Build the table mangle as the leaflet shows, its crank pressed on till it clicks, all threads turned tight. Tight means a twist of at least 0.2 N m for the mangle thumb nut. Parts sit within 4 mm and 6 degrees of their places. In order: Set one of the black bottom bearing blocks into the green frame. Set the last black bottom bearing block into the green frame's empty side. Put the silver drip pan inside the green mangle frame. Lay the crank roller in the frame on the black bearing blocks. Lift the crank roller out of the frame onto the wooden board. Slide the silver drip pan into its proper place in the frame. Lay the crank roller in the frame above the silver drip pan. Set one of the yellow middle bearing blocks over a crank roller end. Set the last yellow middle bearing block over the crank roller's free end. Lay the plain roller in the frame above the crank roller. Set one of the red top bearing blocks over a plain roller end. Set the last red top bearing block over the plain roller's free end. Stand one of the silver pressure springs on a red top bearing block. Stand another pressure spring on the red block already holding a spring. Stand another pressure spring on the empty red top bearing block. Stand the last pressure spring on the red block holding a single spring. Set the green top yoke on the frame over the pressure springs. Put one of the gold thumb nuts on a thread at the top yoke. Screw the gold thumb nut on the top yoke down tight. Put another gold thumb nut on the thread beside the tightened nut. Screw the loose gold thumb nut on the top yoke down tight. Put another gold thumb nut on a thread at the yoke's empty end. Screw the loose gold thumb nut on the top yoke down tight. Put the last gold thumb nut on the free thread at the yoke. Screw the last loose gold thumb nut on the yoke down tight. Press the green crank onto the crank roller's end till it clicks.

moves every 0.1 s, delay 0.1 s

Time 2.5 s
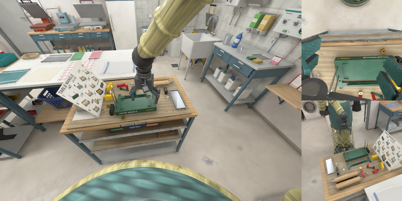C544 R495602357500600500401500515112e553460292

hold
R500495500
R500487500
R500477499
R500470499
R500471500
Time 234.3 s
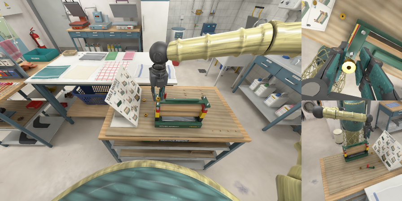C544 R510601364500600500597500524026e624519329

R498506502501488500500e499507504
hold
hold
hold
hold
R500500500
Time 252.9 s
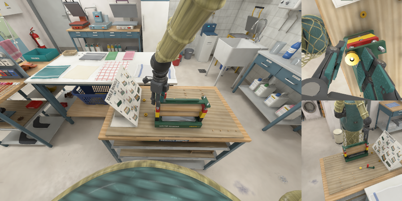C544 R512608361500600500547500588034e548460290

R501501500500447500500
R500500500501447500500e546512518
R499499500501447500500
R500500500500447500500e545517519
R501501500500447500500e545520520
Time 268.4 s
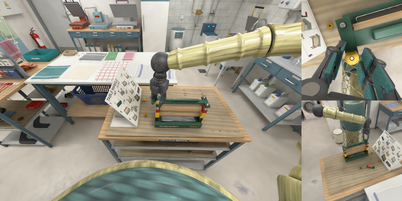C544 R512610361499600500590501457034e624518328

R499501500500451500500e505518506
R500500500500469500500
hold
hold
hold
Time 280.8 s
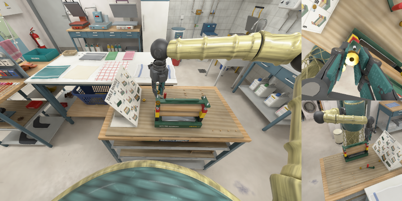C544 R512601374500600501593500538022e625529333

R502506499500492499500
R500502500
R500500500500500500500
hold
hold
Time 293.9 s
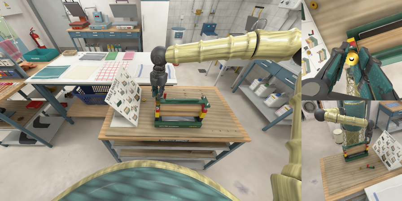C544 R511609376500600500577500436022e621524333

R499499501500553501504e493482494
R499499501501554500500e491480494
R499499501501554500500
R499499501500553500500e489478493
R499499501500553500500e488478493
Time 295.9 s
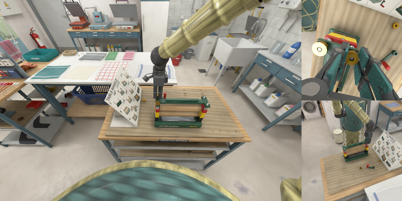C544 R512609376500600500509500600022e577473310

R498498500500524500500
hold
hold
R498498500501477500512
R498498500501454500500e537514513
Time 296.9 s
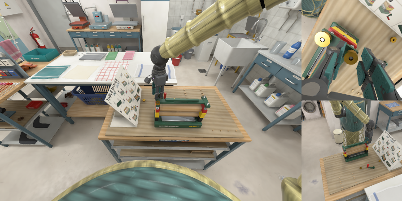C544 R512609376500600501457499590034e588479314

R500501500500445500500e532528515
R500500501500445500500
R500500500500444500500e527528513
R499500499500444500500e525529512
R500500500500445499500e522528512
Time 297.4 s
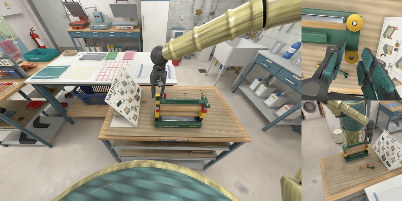C544 R512609376500600501400500509034e604494322

R500500500500445499500
R499500500500445500500e517525509
R499501500500445500500e516526509
R500501500500445499500e514525509
R500500500500446499500
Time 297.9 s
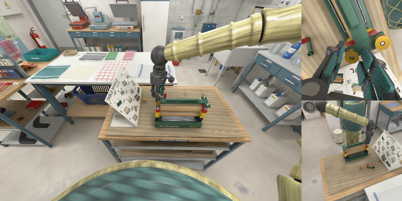C544 R511609376500600500441500419034e614508328

R499500499500447500500e511521506
R499500499500447500500e511522506
R500501500500447500500
R500500501500447500500e508519506
R499500500500447499500e508520506
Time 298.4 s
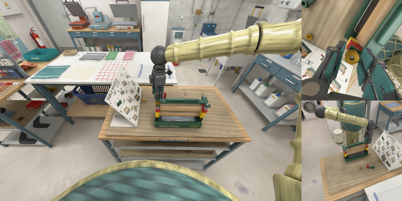C544 R511608376500600501536501407034e620519331

R500500500500448499500
R500500500500448500500e506517504
R499500499500447500500e506518505
R500501499500447500500e506517504
R500500500500459500500
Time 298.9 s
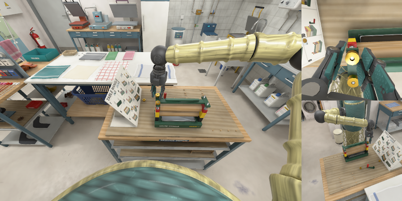C544 R511609376500600500598500478034e623529334

R500499500500480500500
R499500500
hold
hold
hold
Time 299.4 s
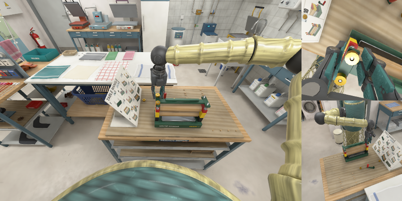C544 R511609376500600500599500515034e624532335

R500499499500522500481e499496499
R500499499500544500500
R499500500500553500500e495484496
R499499500500553500500e495485496
R499499500500553500500e495484496
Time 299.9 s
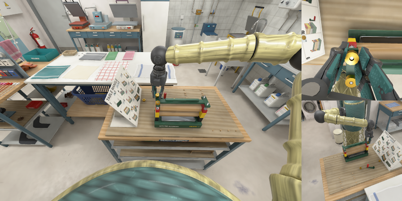C544 R511609376500600500593500464024e623527334

R499499500500554500500
R499499500500554500500e493481495
R499499500501553500500
R499499500500553500500e492481494
R499499500500553500500
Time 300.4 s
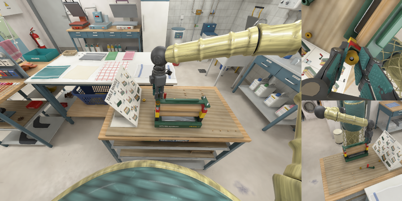C544 R512609376500600500521500402024e619518331

R499499501500554500500e490480493
R498499501500554500500
R499499501501554500500e487478492
R499499501501555501500
R499499501501556501500e484475491
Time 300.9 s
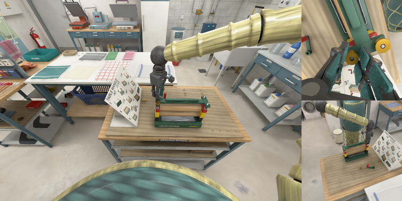C544 R512609376500600500429500429024e613506327

R499499501500556500500
R499499501500556500500e480474489
R499499501500556500500
R499498501501556500500e475473487
R499498501501556500500
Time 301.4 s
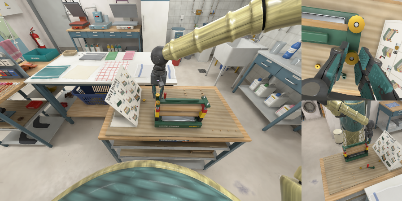C544 R512609376500600500403500526024e603493322

R499498501500556500500e469471485
R499498501500556500500e466472485
R499498500501556500500e464473484
R499498500500556500500
R499498500500556500500e457476482
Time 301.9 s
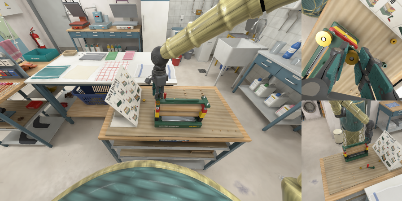C544 R512609376500600500474500596024e587479314

R498498500500555500500e455478482
R499498500500545499500e463484486
R499498500500524499500
hold
hold
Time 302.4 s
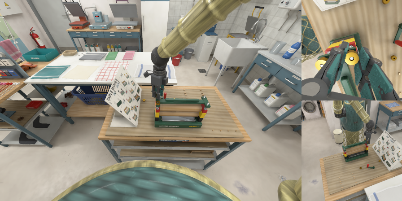C544 R512609376500600500554500584024e569470307

hold
hold
R499498500501478500510
R499498500501456500500e534513512
R500499499500448500500e542519516
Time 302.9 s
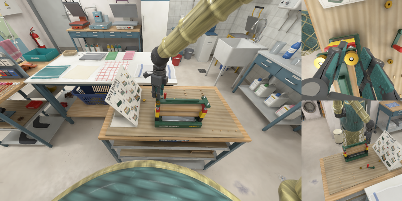C544 R512609376500600501535499594034e571470307

R501501500500448499500e540523516
R500501500500448499500
R499500500500448500500e536525515
R500499500500448500500e535526515
R501500500500448500500
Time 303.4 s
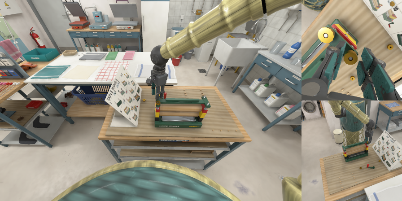C544 R512608376500600501442499582034e591482316

R500501500500448499500e528526513
R499500499500448499500
R499500500500448499500e524526512
R500500500500448500500
R500501500500448500500e520526511
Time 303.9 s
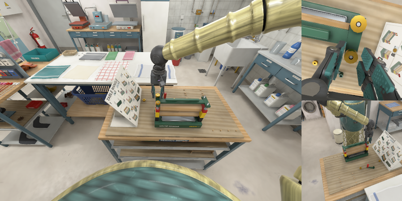C544 R511608376500600501400500498034e606495323

R500500500500448500500
R499500500500448499500e516524509
R499500499500448499500
R500501499500448499500e513523508
R500500500500448500500
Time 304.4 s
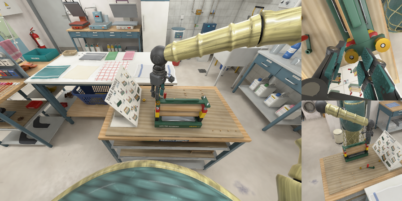C544 R511609376500600501446501416034e614508328

R500500500500448500500e511522507
R500500500500448500500
R499501500500448499500e508520506
R499500500500448499500
R500500500500448500500e507519505
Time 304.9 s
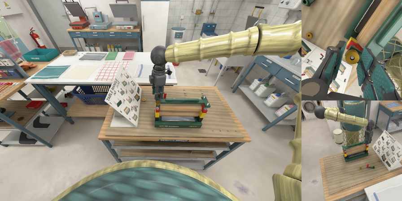C544 R511609376500600501539501408034e620519332

R500500500500448500500e508519505
R500501499500448499500e506520506
R499500500500448499500
R499500500500448500500e506515503
R500500500500451500500
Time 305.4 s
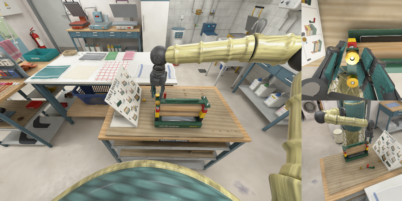C544 R511609376500600501598500480034e623529334

R500500500500469500500e503510502
hold
hold
R499499499500500500500
hold
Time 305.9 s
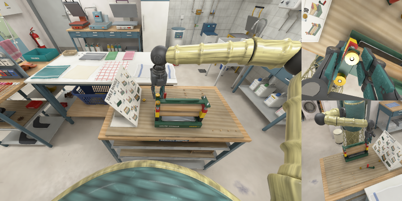C544 R511608376500600501599500517034e624533335

R500500500500504500481
R500500500500522500500
R500500500500542500500e497488497
R499499500500552500500
R499499500500554500500e495484496
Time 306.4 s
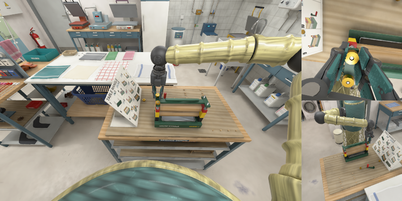C544 R511609376500600500597500476023e623530335

R499499500500553500500
R499499500500553501500e495485496
R499499500501554501500
R499499500501554500500e493481495
R499499500500553500500
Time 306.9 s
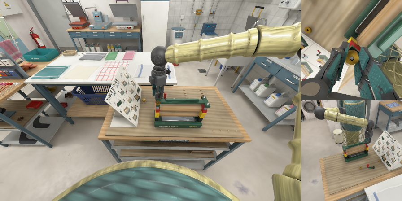C544 R511609376500600501532501405022e620521332

R499499500500553501500e491481494
R499499500500554501500e490481493
R499499500500554500500e489480493
R499499500500554500500
R499499500500555500500e486476492
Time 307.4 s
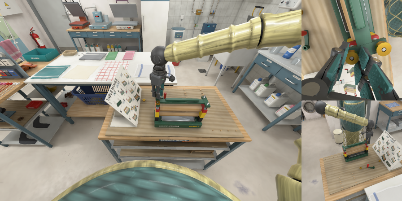C544 R512609376500600501438500422022e615510329

R499499500500555500500
R499499500500556501500e482475491
R499499500500556501500e481475490
R499499500500556500500e479474489
R499499500500556500500
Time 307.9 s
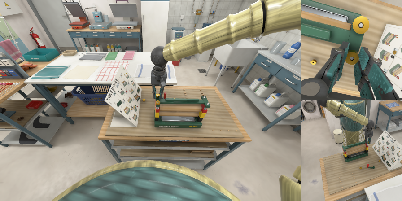C544 R512609376500600501401500514022e606497324

R499499500500556500500e473472487
R498499500500556500500
R498499500500556500500e468473486
R498499500500556500500
R498499500500556500500e463475484
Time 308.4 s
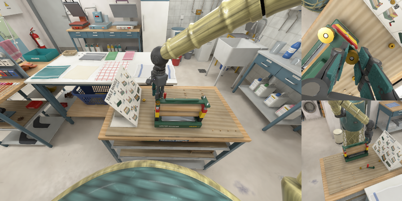C544 R512609376500600500462500593022e592483316

R498499500500556500500
R498499500500556500500e457478483
R498499500500546500500
R498499500500524500500
hold
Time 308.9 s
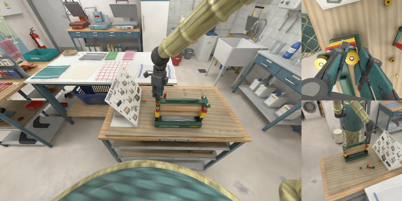C544 R512609376500600500552500586022e572471308

hold
R500500500500500500500
hold
hold
hold
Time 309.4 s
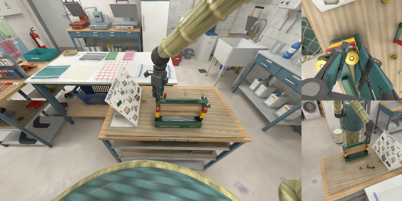C544 R512609376500600500554500584022e570470307

R499499500500477500512
R498499500500456499500e533515513
R499499500500447500500
R500500500500447500500e540522516
R500500500501448500500e538524515
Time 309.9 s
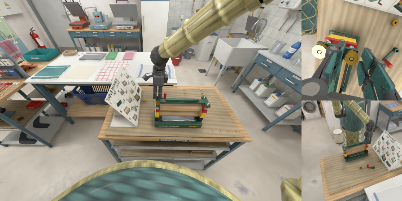C544 R512609376500600500495500600034e580475311

R499500500501448500500
R500500500500448499500e532526515
R500500500500448499500
R500501500500448500500e528527513
R499501499500448500500e526528513
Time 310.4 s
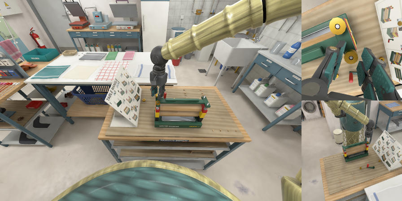C544 R511609376500600501415500552034e598488319

R500500499500448499500
R500500500500448499500e520525511
R499500500500448500500
R500501500500448500500e517526509
R500500500500448499500e515525509
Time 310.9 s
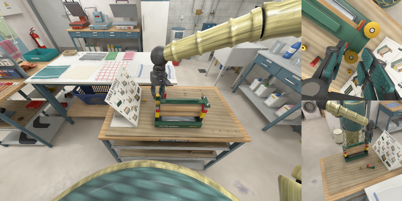C544 R511609376500600501409500459034e610502325

R499500500500448499500
R499500500500448500500e513521507
R500500499500448500500e512523507
R500500500500448499500
R500500500500448499500e508520507
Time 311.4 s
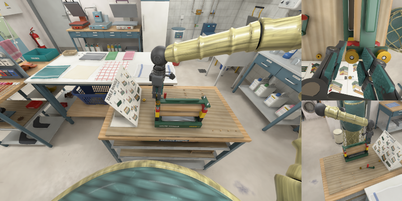C544 R511609376500600501483501402034e618514330

R499500500500447500500
R500501500500448500500e508520506
R500500500500448499500
R499500499500448499500e506518505
R498500499500448500500
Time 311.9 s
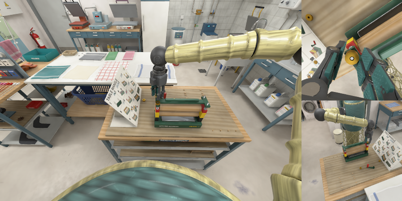C544 R511609376500600501572500430034e621524333

R500501500500448500500e506518504
R500500500500447500500e505517504
R500500500500451499500
R499500500500469500500e502509502
R499500500500489500500
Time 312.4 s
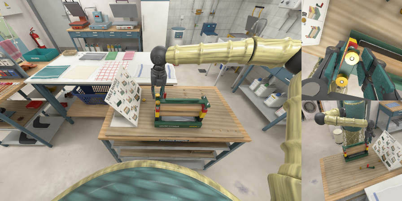C544 R511609376500600501599500515034e624532335

hold
hold
R499500499500522500481e499494499
R500500499500544500500e497488497
R500499500500553500500
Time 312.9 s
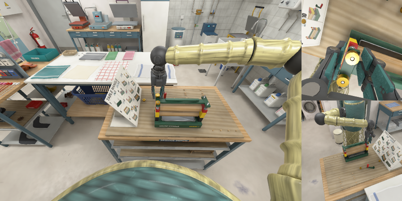C544 R511609376500600501600500497026e624533335

R499500500500554501500e495484496
R499500500500554501500e496485496
R499500500500554501500e495485496
R499500500500553500504
R499500500500553500500e492482495
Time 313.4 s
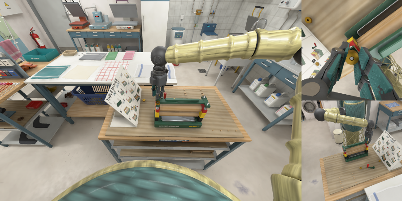C544 R511609376500600500551500414022e621524333

R498500500500553500500e493482495
R498500500500554500500e491481495
R498500500500554500500
R498500500500554500500e490479493
R498499500501554500500
